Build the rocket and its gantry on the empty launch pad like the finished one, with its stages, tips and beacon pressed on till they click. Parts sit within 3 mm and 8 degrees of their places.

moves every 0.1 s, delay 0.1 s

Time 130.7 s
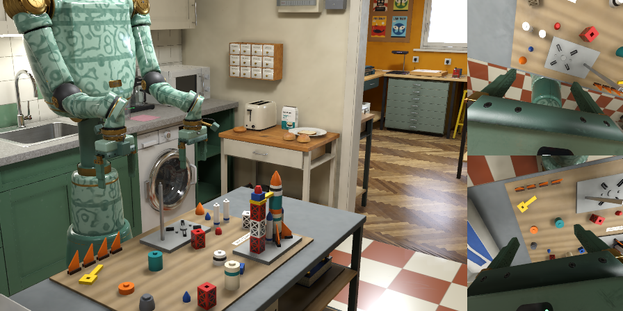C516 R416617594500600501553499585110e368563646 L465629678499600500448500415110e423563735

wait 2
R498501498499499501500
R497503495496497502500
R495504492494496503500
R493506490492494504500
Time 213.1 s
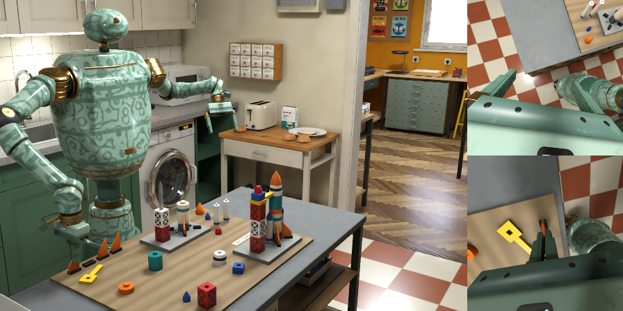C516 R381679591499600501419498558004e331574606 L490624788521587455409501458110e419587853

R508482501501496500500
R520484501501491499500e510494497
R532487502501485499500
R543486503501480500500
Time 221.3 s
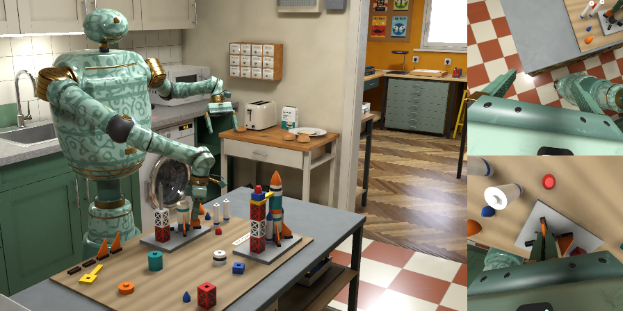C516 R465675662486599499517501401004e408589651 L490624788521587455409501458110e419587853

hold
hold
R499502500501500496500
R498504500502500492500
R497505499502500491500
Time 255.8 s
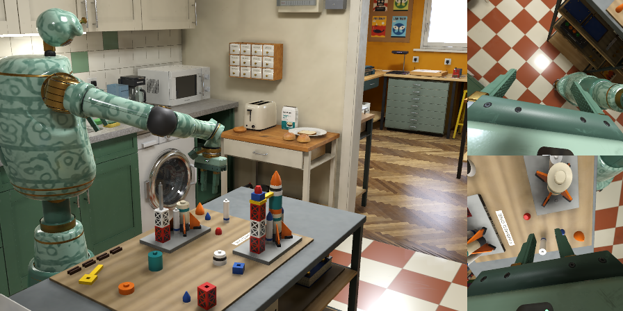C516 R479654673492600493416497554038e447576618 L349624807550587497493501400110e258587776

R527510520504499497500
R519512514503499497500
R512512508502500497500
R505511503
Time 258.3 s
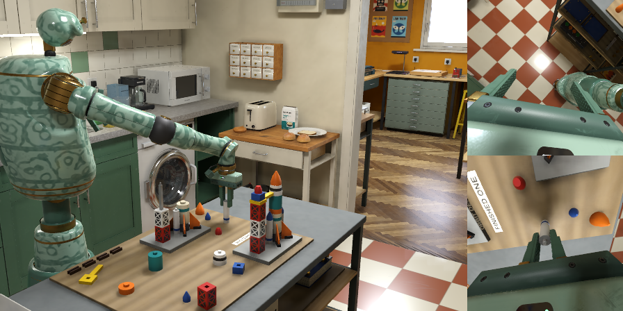C516 R493672683498600500415498552020e443588640 L349624807550587497493501400110e258587776

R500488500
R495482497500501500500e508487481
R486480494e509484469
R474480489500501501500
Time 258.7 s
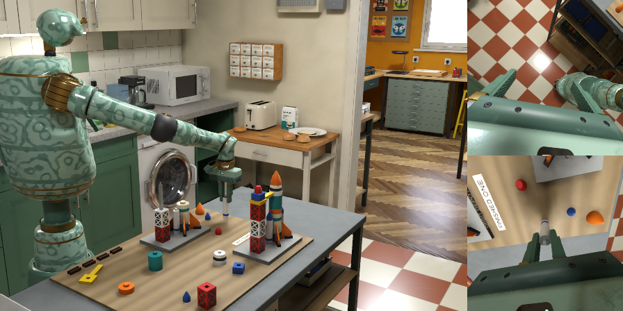C516 R491666683499600500415499553020e445585636 L349624807550587497493501400110e258587776

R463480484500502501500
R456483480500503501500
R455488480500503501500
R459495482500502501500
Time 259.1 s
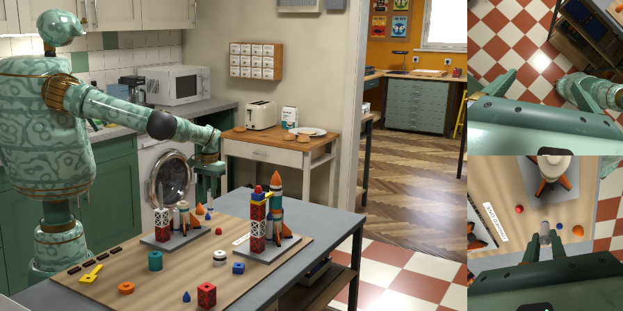C516 R475659675499600500417499555020e446579617 L349624807550587497493501400110e258588777

R467501486500502501500
R475508488
R484515489
R490516490
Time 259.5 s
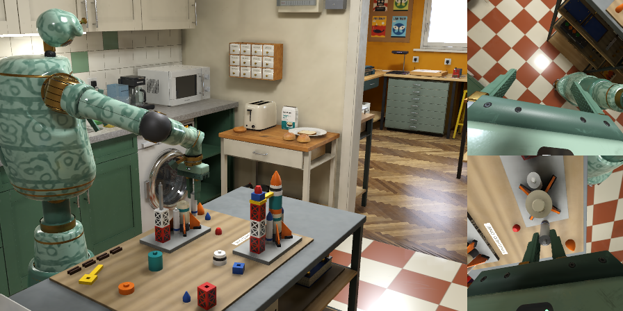C516 R462660669498600500418498557020e444578605 L349624807550587497493501400110e258588777

R494513492
R496508495
hold
hold
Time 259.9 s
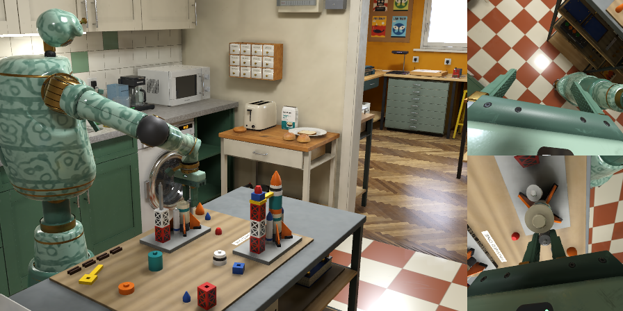C516 R460665666497600500418498557020e443580603 L349624807550587497493501400110e258588777

hold
R500501499
R500502499
R500504499
R500505499
R499505499
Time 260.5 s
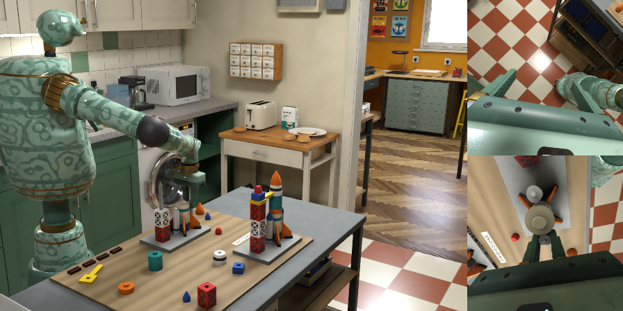C516 R460666666497600500418498557020e442581603 L349624807550587497493501400110e258588777

R500506500
hold
R501501500
hold
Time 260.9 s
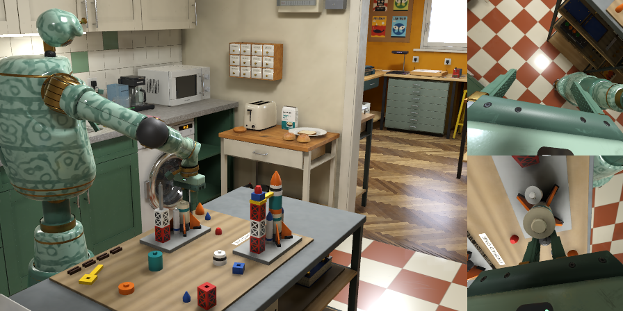C516 R459668666497600500418498557020e442582603 L349624807550587497493501400110e258588777

R500501500
hold
hold
R501501500500500500513
hold
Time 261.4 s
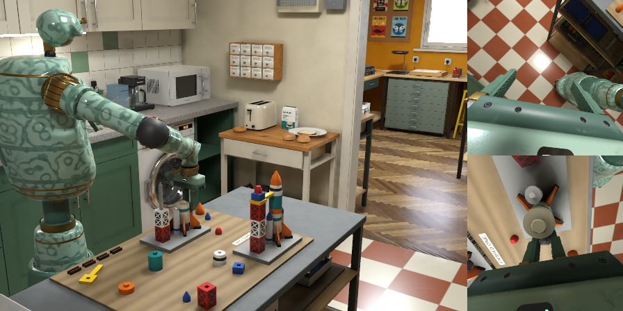C516 R459668666497600500418498557020e442582603 L349624807550587497493501400110e258588777

hold
hold
R499495500
R500487501
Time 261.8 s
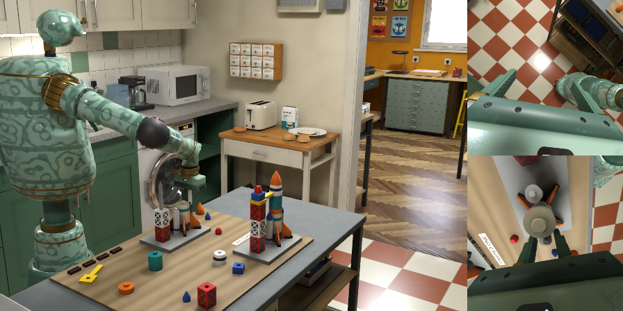C516 R460668666497600500418498557033e442582604 L349624807550587497493501400110e258588777

R502477500500501500500
R502469495500502500500
R501470483500504500500
R502476467500508500500
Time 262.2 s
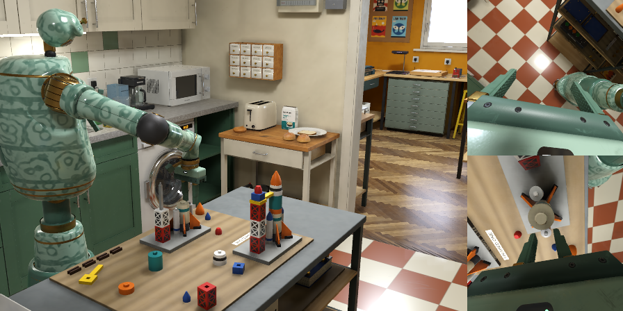C516 R460659665497600500419498559033e443577601 L349624807550587497493501400110e258588777

R503485453500512501500e484483462
R503495443500514501500e477486457
R503504439500515500500e473490458
R502509438500516500500e473492464
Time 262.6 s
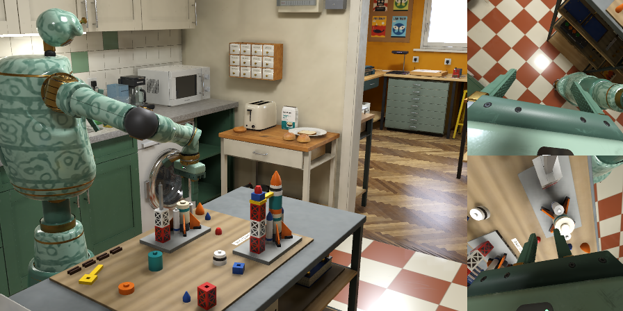C516 R462652647497600501429498571033e436571585 L349624807550587497493501400110e258587776

R503511439500516500505
R503512439500515500500
R503512438500515500500
R503512439499516500500
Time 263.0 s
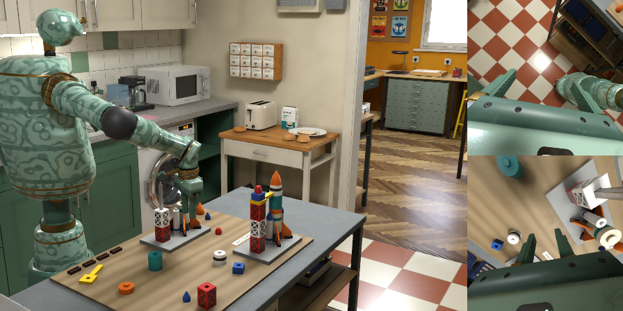C516 R463657620498600501448498585038e424567571 L349624807550587497493501400110e258587776

R503512439499516500500
R503512439500515500500
R503512439500515500500
R503513439500516500500
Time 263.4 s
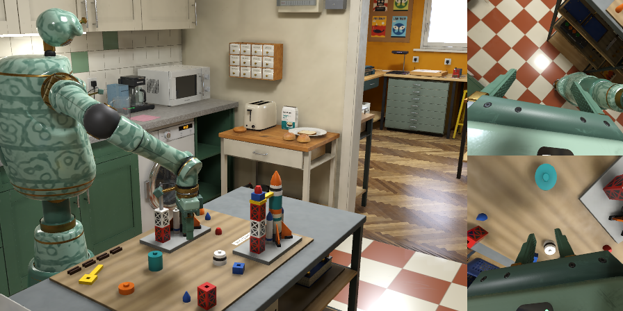C516 R465662594498600501470498595038e416565564 L349624807550587497493501400110e258587776

R503514441500515500500
R503515442499514500500
R503515447499513500500
R502514455500512500500
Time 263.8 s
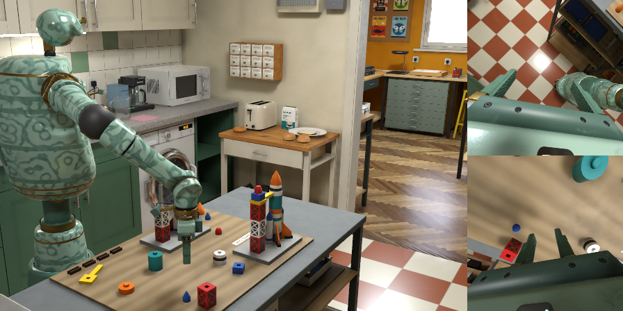C516 R467668568498600502492498600038e414565563 L349624807550587497493501400110e258587776

R502513464500510500500
R502512474499507500500
R501512485499504499500
R500512494
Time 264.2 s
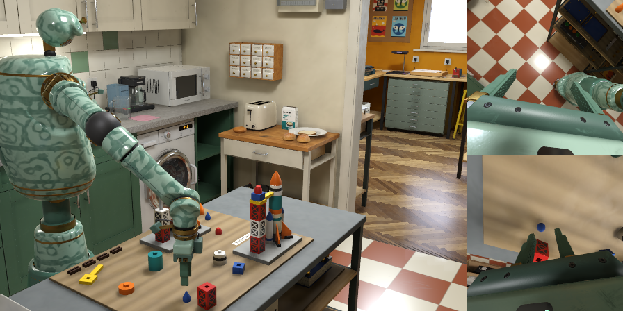C516 R468674551498600502507498600038e418571566 L349624807550587497493501400110e258587776

R499509498
R500504500
hold
hold
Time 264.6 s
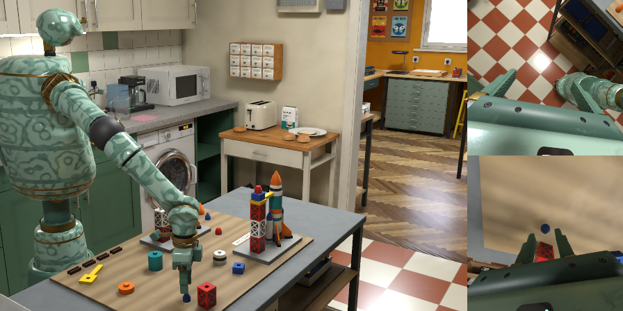C516 R468678550499600501509499600038e419574568 L349624807550587497493501400110e258587776

hold
R500505500
R500510500
R500515500e508512510
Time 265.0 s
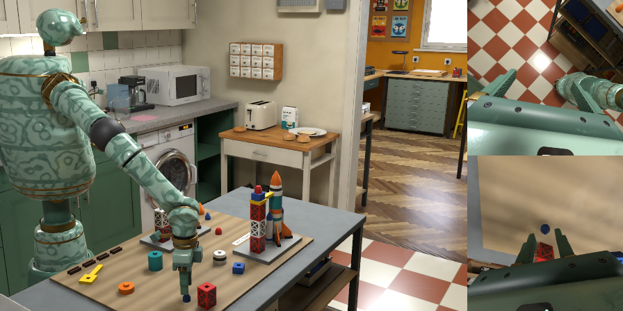C516 R468679550499600501509499600038e419575568 L349624807550587497493501400110e258587776

R500517500
R501515500
R499512500
R499507500
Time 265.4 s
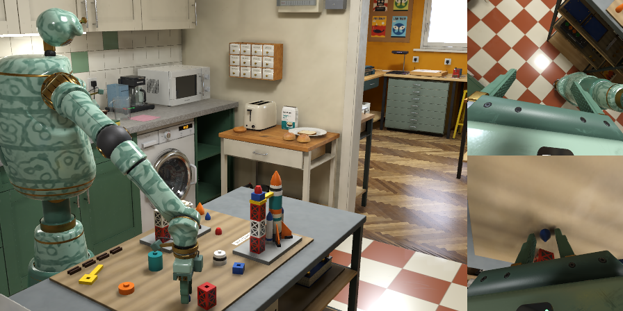C516 R468686549499600501509499600038e422581572 L349624807550587497493501400110e258587776

hold
R500500500
R500500500500500501462
hold
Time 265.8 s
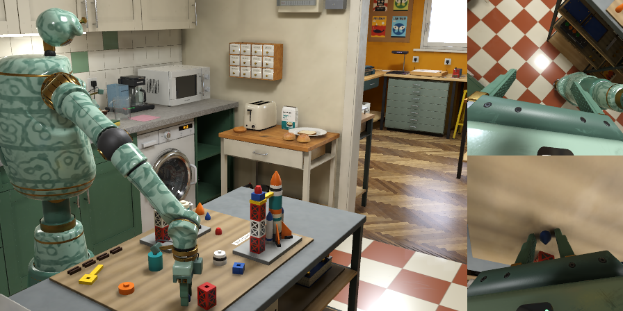C516 R468687549499600501509499600036e422583573 L349624807550587497493501400110e258587776

R500500500500500500500
hold
R500499500
R500492500
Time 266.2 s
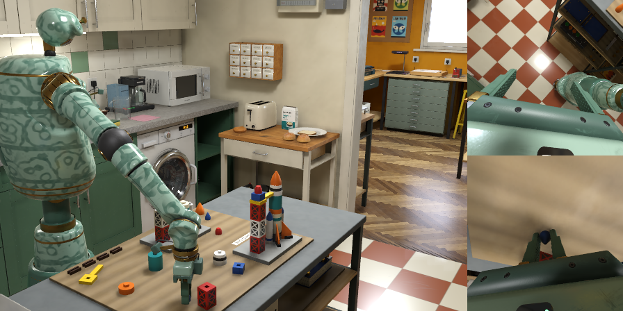C516 R468687550499600501509499600021e422583574 L349624807550587497493501400110e258587776

R499484502
R498480509500498500500
R496480519500495500500
R494479531500493500500
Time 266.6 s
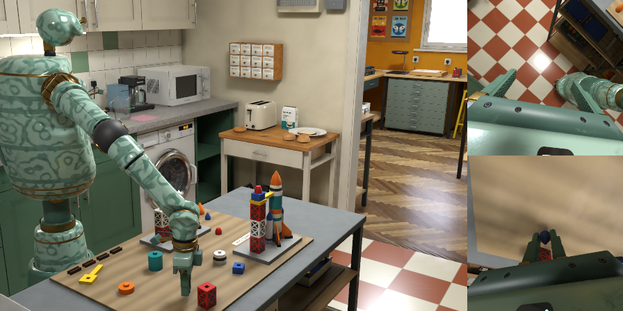C516 R468681552499600501507499600021e420576570 L349624807550587497493501400110e258587776

R492476540500491500500
R492474545501490501500
R491474546501490501500
R491474546500490501500
